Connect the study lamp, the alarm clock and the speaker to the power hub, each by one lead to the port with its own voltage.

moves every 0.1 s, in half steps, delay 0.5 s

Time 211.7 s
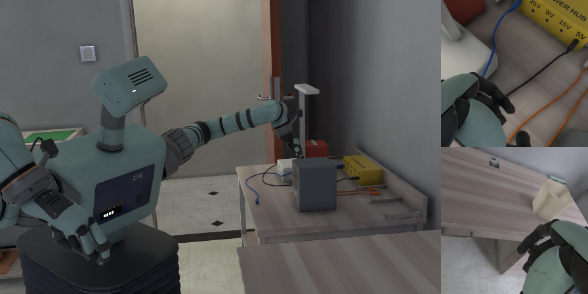C515 R446576392505596527586510449037t513505595i512573596m505537562e356558407 L563615618525566429468436430015t514480590i514442591m505463563e473590641

L484492500498504501500e496498500
hold
hold
hold
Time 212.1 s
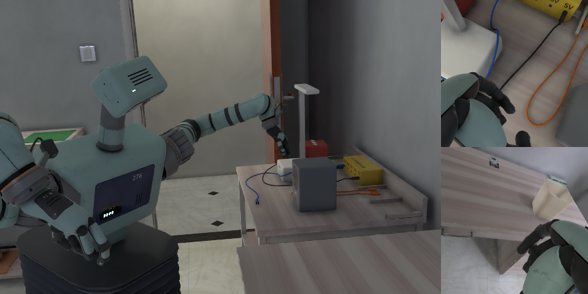C515 R446576392505596527586510449037t513505595i512573596m505537562e357558407 L550610617509565424457434438015t514480590i514442591m505463563e464588642

hold
hold
L498500501
hold
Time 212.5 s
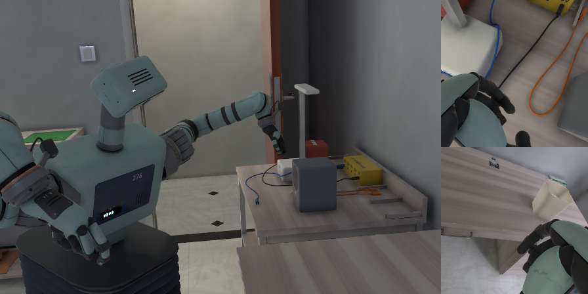C515 R446576392505596527586510449037t513505595i512573596m505537562e357558407 L545609617505564424455433441015t514480590i514442591m505463563e461589642

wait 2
R497492502 L498492501e497478502
R495476503499500498500e500488500 L497478502e483422507
R493458504e500472500 L495460503499500498500e478380511
R492448502e502462499 L495450503e485376509
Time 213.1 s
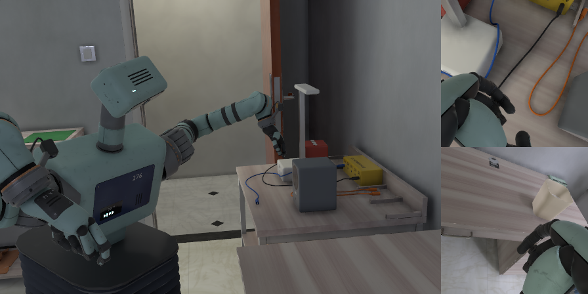C515 R446576392505596527586510449037t513505595i512573596m505537562e357558407 L545609617505564424455433441015t514480590i514442591m505463563e461589642

R497446502e509466495 L497448502e495400508
R500456500e512474493 L498456501e502434511
R505470497e507472496 L502466499e505456513
R504486495e503476498 L502480496e507470512
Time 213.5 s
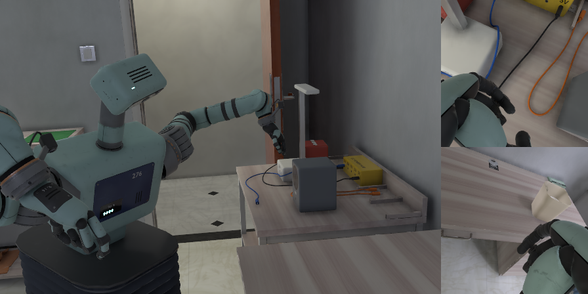C515 R446572392505596527586510449037t513505595i512573596m505537562e356557407 L546606617504564424455433441015t514480590i514442591m505463563e460581643

R501498497501500502500 L502494499501500502500e508486505
hold
R500500500 L499496498
hold
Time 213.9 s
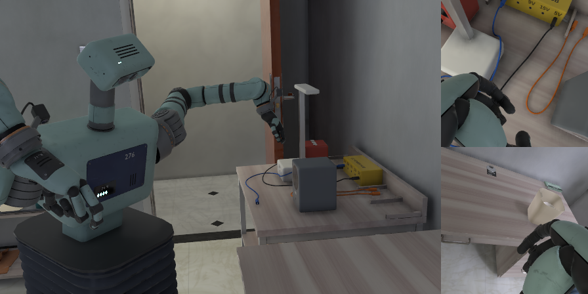C515 R446562392505596527586510449037t513505595i512573596m505537562e357549406 L545596617505564423455433441015t514480590i514442591m505463563e457559645

hold
hold
B500501506
B500503514
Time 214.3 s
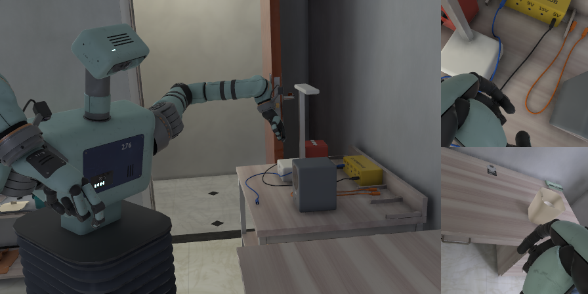C515 R446561392504596528586511449037t513505595i512573596m505537562e358547406 L546595617504564423455433441015t514480590i514442591m505463563e459555646

B500504522
B500505530
B500507538
B500509545
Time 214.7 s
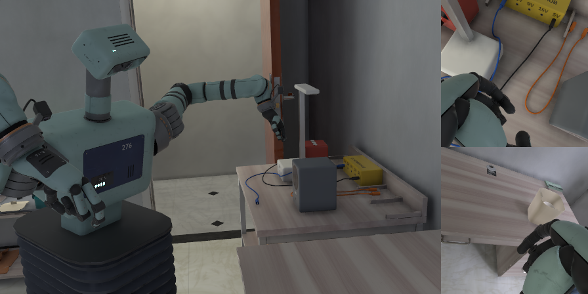C515 R446561392504596528586510449037t513505595i512573596m505537562e358547406 L545594617504564424455433441015t514480590i514442591m505463563e458555646

B500510551
B500510557
B500511562
B500513567
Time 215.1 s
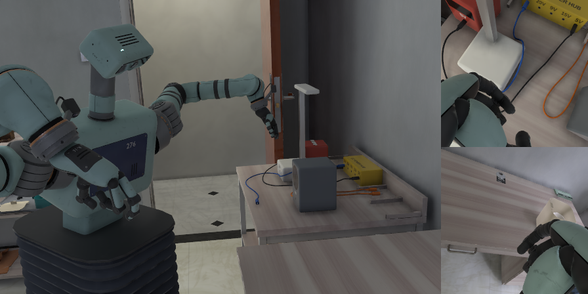C515 R459561397502596528589511456037t513505595i512573596m505537562e368547405 L540594630510564424460433438015t514480590i514442591m505463563e452555651

B499514572
B499514575
B500514578
B500515580
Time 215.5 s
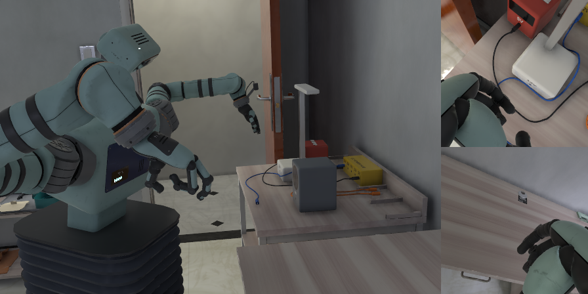C515 R480561410498596528595511469037t513505595i512573596m505537562e391547404 L528595651521564426469433433015t514480590i514442591m505463563e436555661

B499515581
B499515581
B500515581
B500515581
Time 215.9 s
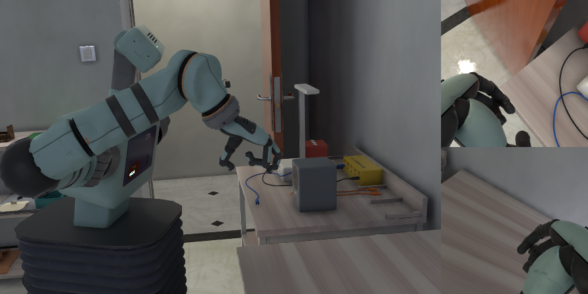C515 R513561439491596527599511493037t513505595i512573596m505537562e423547410 L499595685538564434487433427015t514480590i514442591m505463563e412555670

B499515579
B499514575
B500513572
B500513568
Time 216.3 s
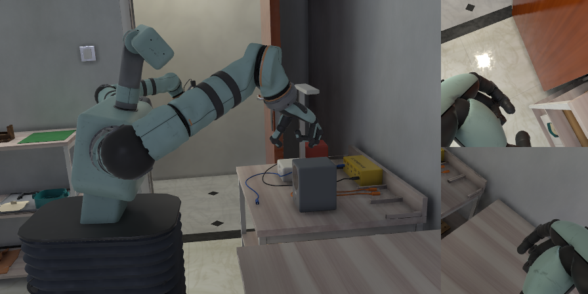C515 R537561475485596524598511518037t513505595i512573596m505537562e457547425 L463594710554564445505433426015t514480590i514442591m505463563e382555674

B500512563
B500511557
B500510551
B500508545
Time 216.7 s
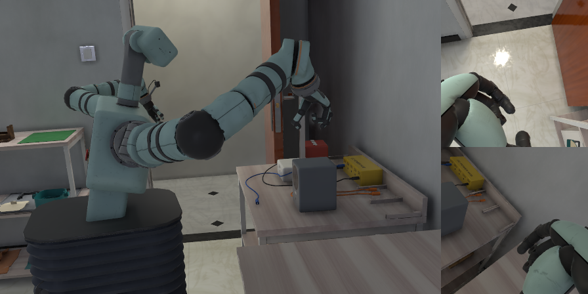C515 R551561515480596519591511541037t513505595i512573596m505537562e486547447 L424595725565564459523433430015t514480590i514442591m505463563e353555671

B500507538
B500506531
B500504523
B500502515
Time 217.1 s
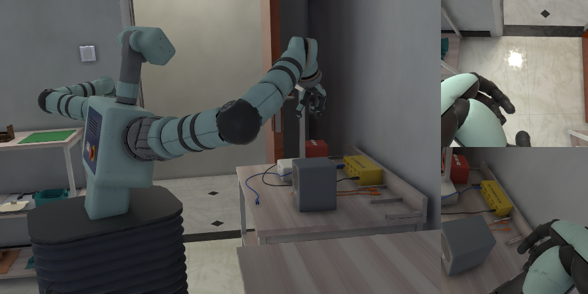C515 R556561544477596516582511556037t513505595i512573596m505537562e505547470 L395595730571564471534433434015t514480590i514442591m505463563e331555664

B500501507
hold
hold
hold
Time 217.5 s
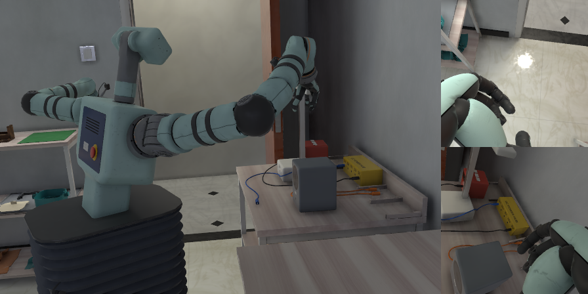C515 R556561567475596513574511566037t513505595i512573596m505537562e515547486 L372595730574564481542433439015t514480590i514442591m505463563e318555657

hold
L526508489504512500500t500499500e501532509
L556520481510526501500t500497499i500503499m500500499e503564517
L568526478512532500500t500498500i500502500e510584524
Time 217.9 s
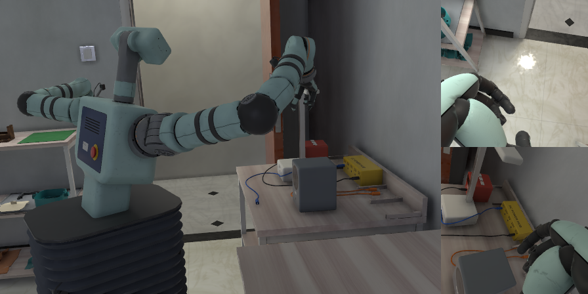C515 R555561570475596512573511567037t513505595i512573596m505537562e517547489 L369594730574564482544433440015t514480590i514442591m505463563e315555655

L573528478513532499500t500497499i500503499e513578525
L575528477515534498500t501493499i501506498m500500497e514556524
L575526474514534496500t500499500i500501500m500501500e518540527
L574528472512534497500t500502501i500498501e517538525
L575528474513534495500m500500502e519528528
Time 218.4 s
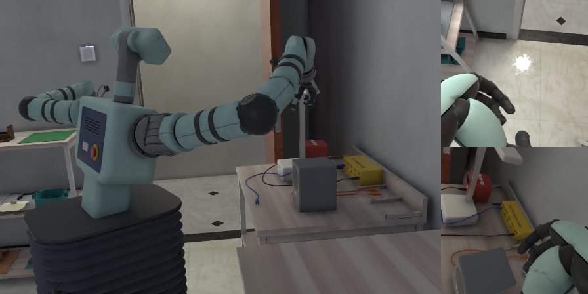C515 R555561570475596512573511567037t513505595i512573596m505537562e517547489 L375597728572565477538435434014t514479590i514442591m505463563e316562657

L576526471513534495500t500502501e520522525
L575526470512534493500e526524531
L574522468512534493500e528528532
L573522466511534491500e530530531
